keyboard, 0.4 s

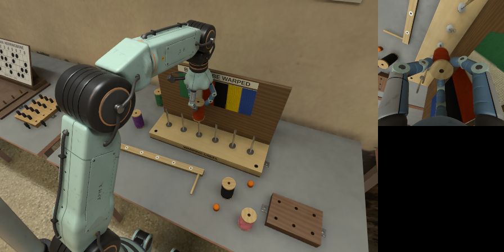R 12 529 582, -1 100 1, 43 0 90, 39, tips 0 -27 146, 25 14 146, -24 14 146. Base. Camera 753, -3 75 66, 100 4 0

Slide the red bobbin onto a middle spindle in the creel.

> f9 s1 x14
